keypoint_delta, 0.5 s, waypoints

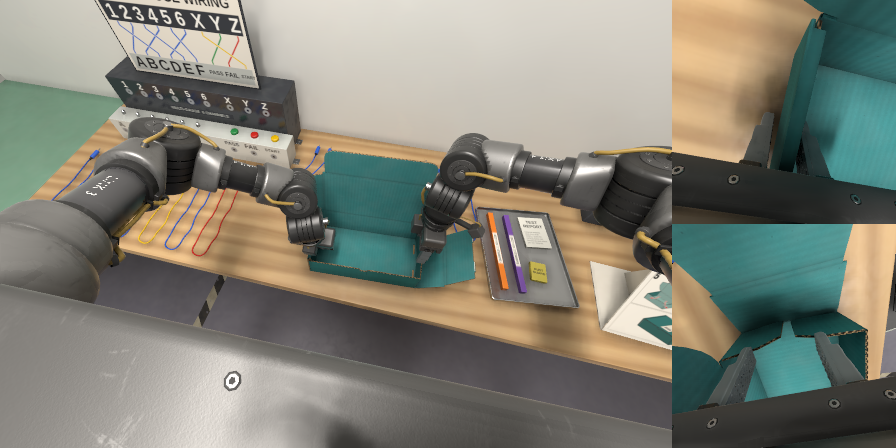R 217 656 345, 0 100 0, -18 0 -98, 66. L -54 724 387, 5 96 29, 98 0 -18, 24. Base. Camera 742, 0 85 53, 100 0 0

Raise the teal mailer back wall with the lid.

R500502501502500504500500495 L495478498506499498497499500 B500500500
